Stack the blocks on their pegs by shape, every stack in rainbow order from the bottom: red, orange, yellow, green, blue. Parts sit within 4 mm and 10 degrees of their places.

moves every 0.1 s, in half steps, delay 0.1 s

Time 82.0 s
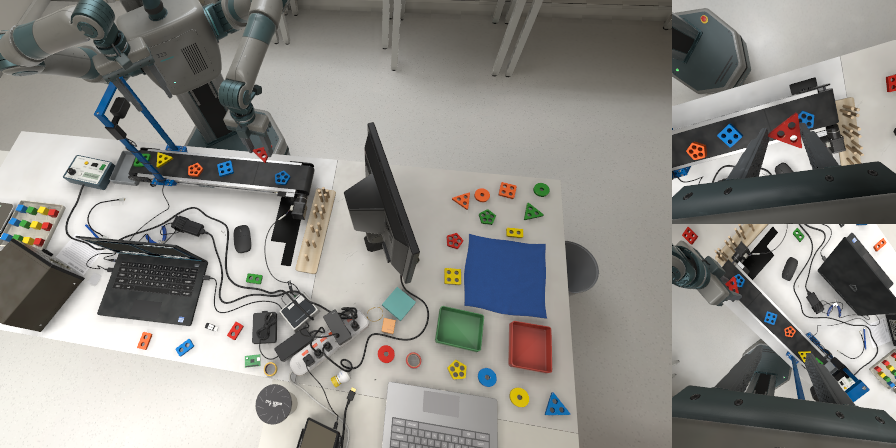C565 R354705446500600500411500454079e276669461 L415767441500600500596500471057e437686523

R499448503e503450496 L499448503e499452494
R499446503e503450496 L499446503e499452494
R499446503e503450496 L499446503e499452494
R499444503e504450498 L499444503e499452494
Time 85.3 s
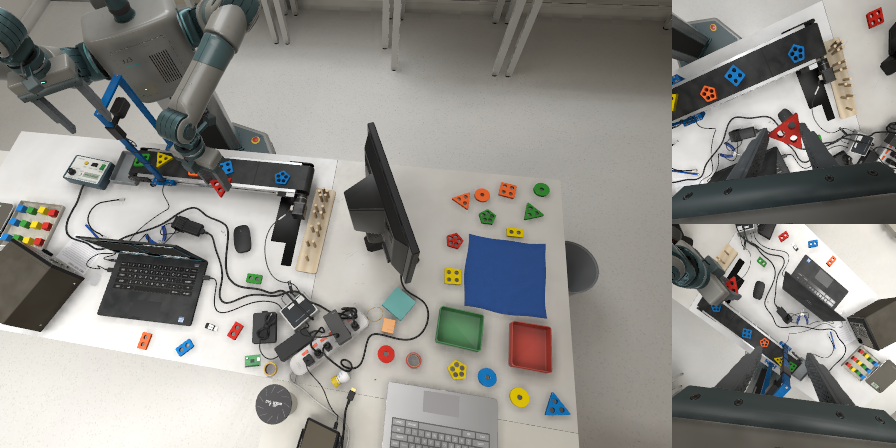C565 R332683409500600500407500464079e256644433 L393744397500600500592500460057e424661476

hold
hold
hold
hold
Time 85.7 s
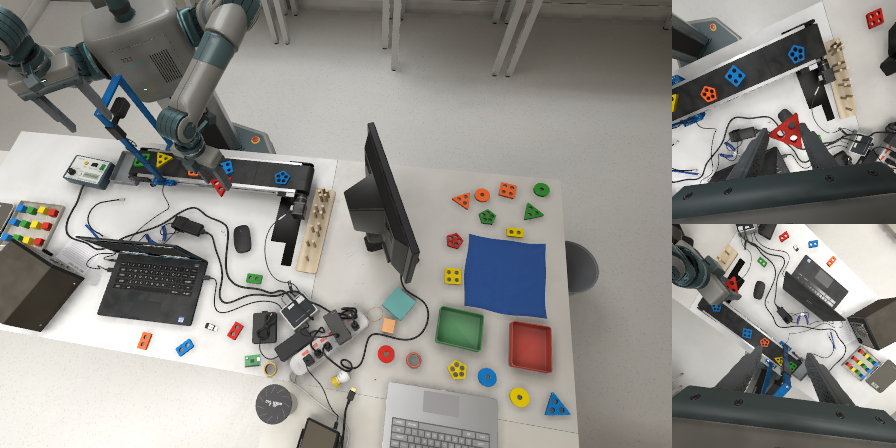C565 R333683409500600500407500464079e256644433 L393744398500600500592500460057e424661476

L501498502
L504502498
L511508490500502500500e510528484
L520516481e520546477
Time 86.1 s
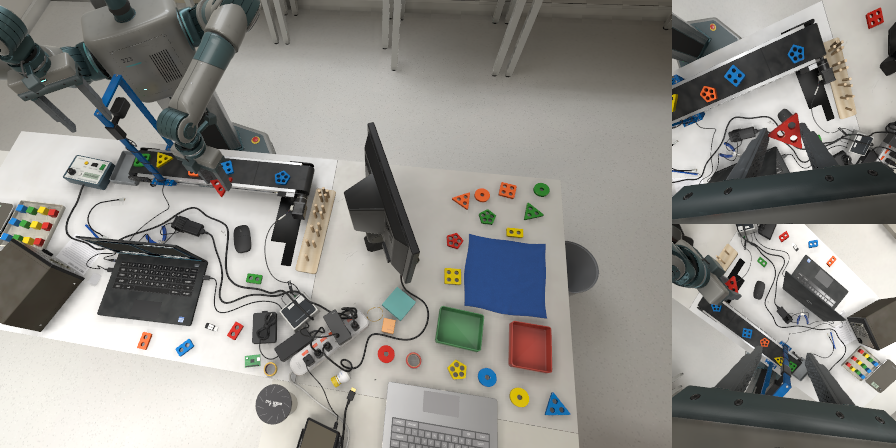C565 R333683410500600500407500464079e256644433 L393744397500600500592500460057e424661476

L532526473500504500500e529562473
L545534469e534574470
L558542465e539586470
L574550464498498501500e544598472
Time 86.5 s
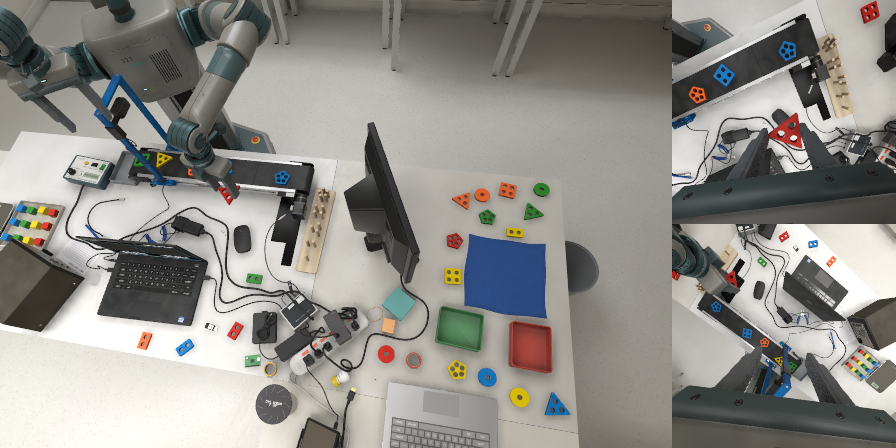C565 R333683409500600500407500464079e256644433 L399749392500600500591500458057e429670472

L588558466498494501500e549610476
L600568473500490500500e548612483
L611574481499488498500e549612491
L615578490499486498500e549610500
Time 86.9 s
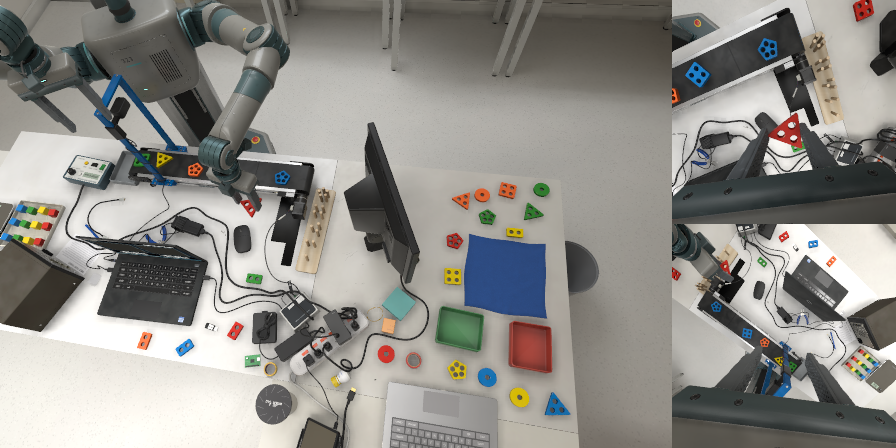C565 R333683409500600500407500464079e256644433 L415760386499600500592501462057e437688469

L616578501499484498500e547602510
L610576511499484498500e545596514
L597568517499484498500e538580519
L578556518499488498500e529568515
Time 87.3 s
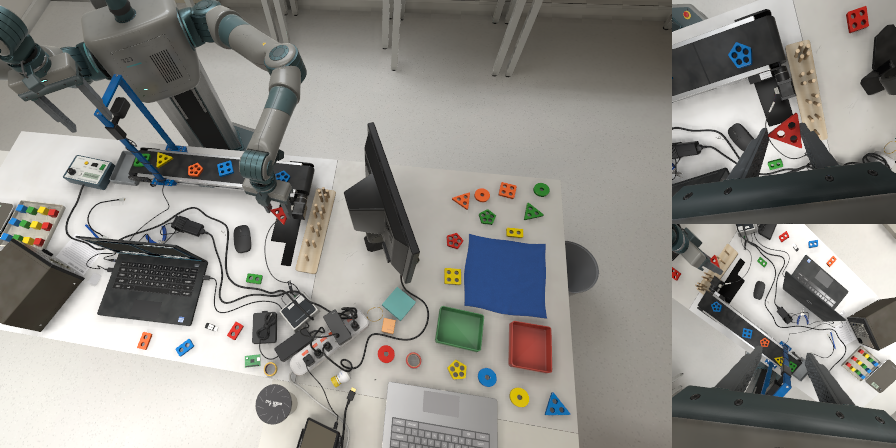C565 R333683410500600500407500464079e256644433 L435774387499600500596501471057e447705471

L557540517500490500500e520548513
L534524510e509532505
L514510506
hold
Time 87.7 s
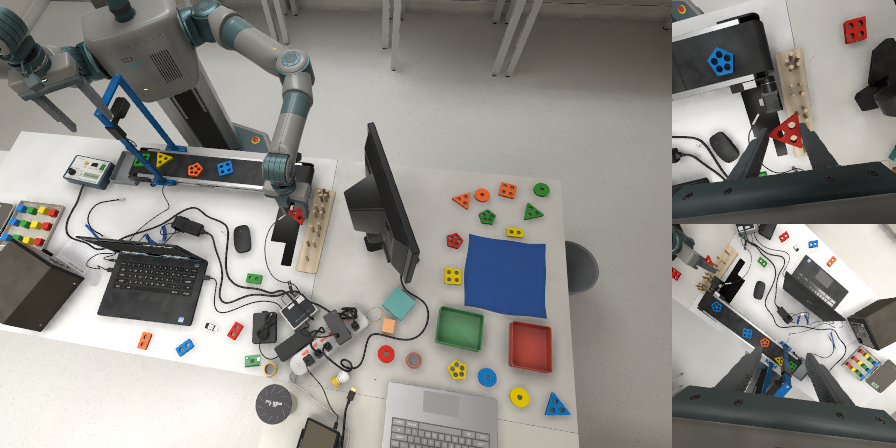C565 R333682410500600500407500464079e256644433 L445781389499600500597501476057e452714474

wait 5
L496496502
hold
L496496502
hold
hold
L509508500500498500500
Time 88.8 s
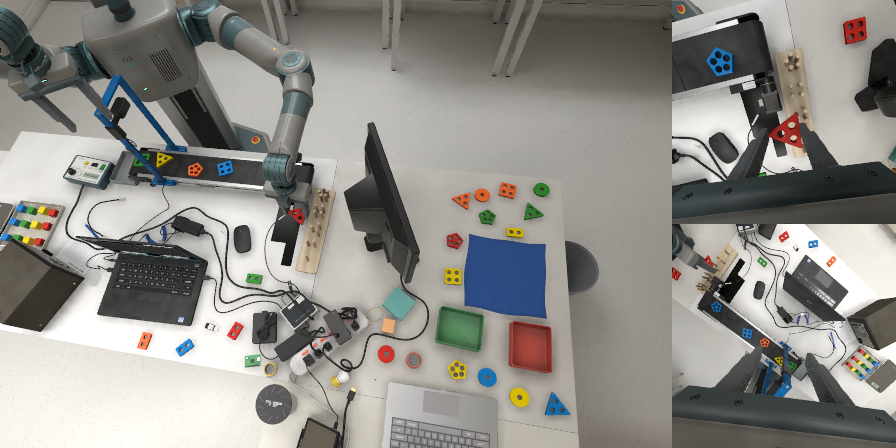C565 R333683410500600500407500464079e256643433 L445781389499600500597501476057e452715474

L523522498
L540540496499496498500
L550552493497496499500
L544556494497496499500
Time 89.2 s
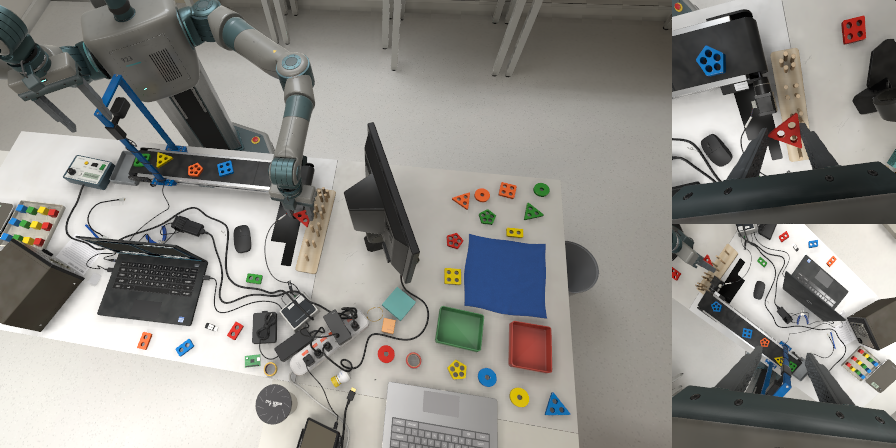C565 R333683410500600500407500464079e256643433 L449786388499600500597501477057e452717474

L531552496497496499500
L513542498
L504528500
L499514503
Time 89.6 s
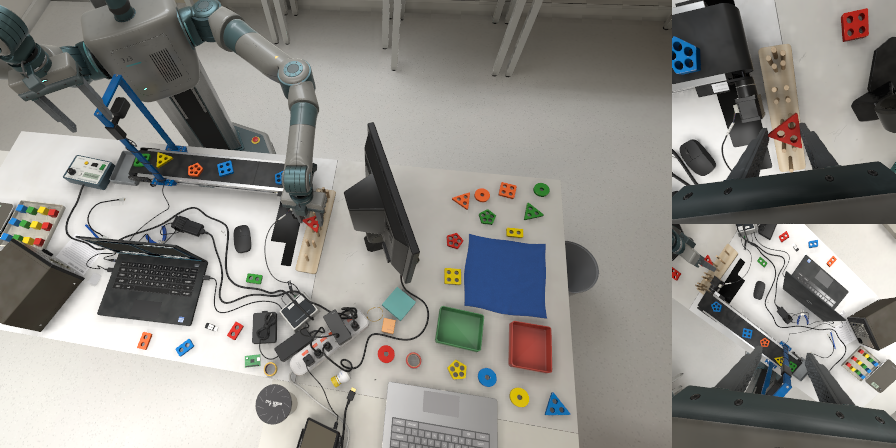C565 R333683410500600500407500464079e256643433 L455795387500600499598500480057e451722473

hold
hold
hold
L498498501
L498502501
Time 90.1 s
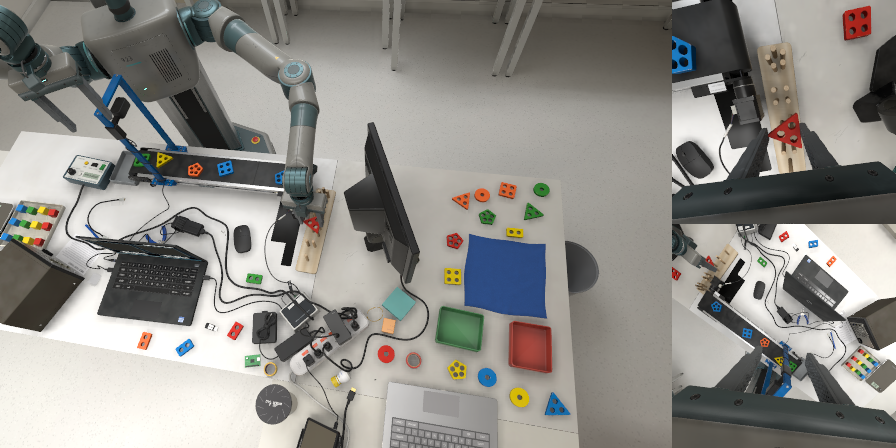C565 R333683410500600500407500464079e256643433 L455796388500600499598500480057e452723474

L498506501
L498510501
L498512501499502498500
L498512501
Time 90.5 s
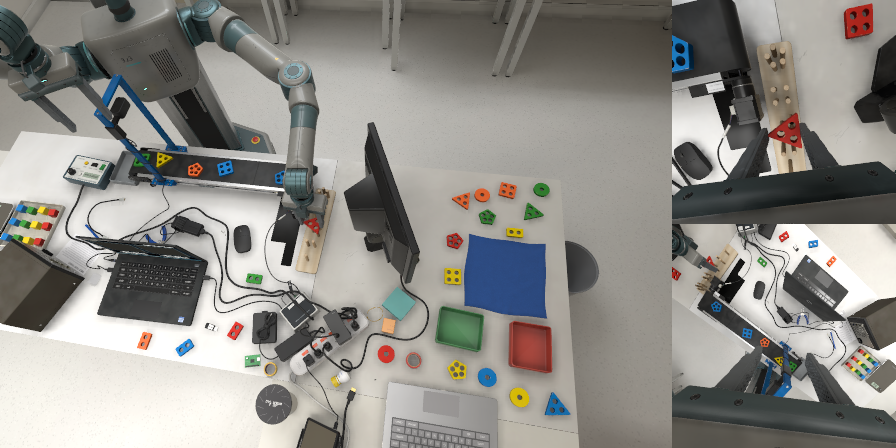C565 R333683410500600500407500464079e256643433 L455798387500600499598500480057e451724473

L498510501
L499510503
L499512503
L499512503
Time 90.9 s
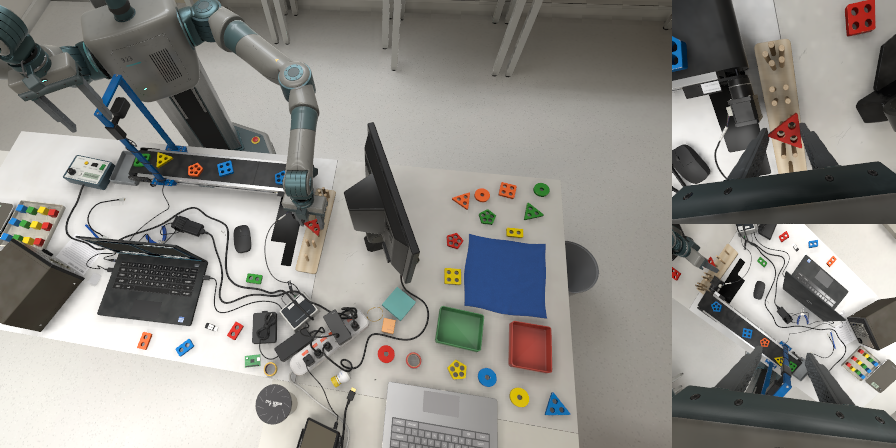C565 R333683410500600500407500464079e256643433 L455800387500600499598499479057e451725473

L498512501
L496512502
L496512502
L499512503
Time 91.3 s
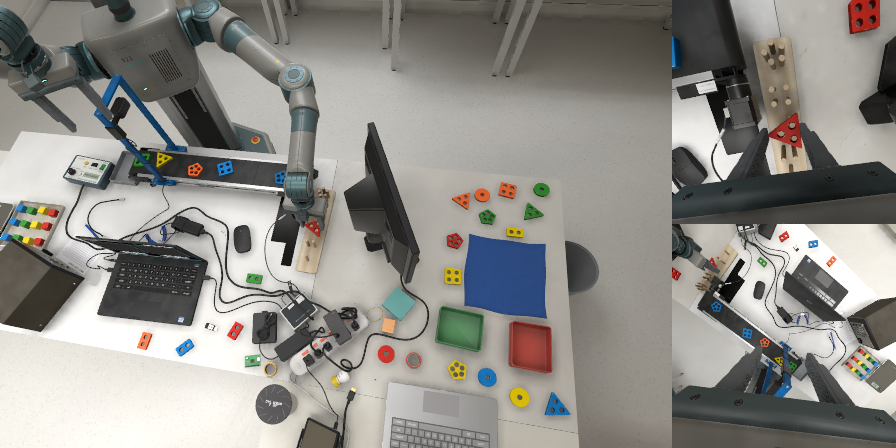C565 R333683410500600500407500464079e256643433 L455803387500600499598499479057e451727473

L499510503
L498510501
L498510501
L498512501
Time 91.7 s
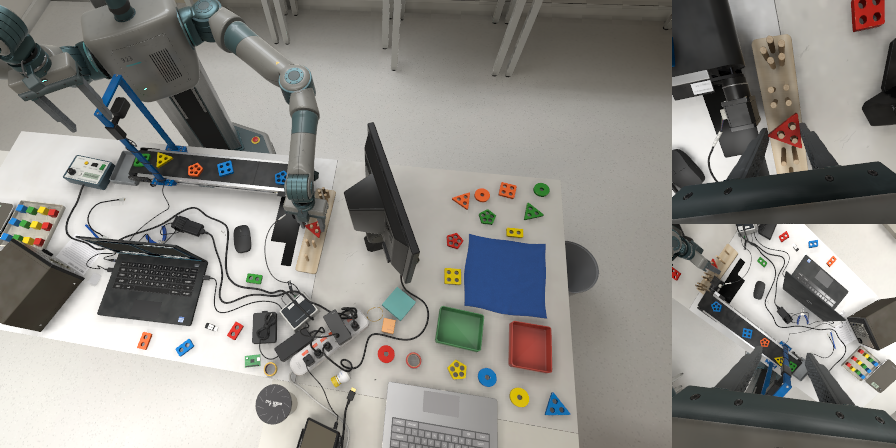C565 R333683410500600500407500464079e256643433 L455805387500600499598499479057e451728473

L499512503
L497512504
L497512504
L498512501
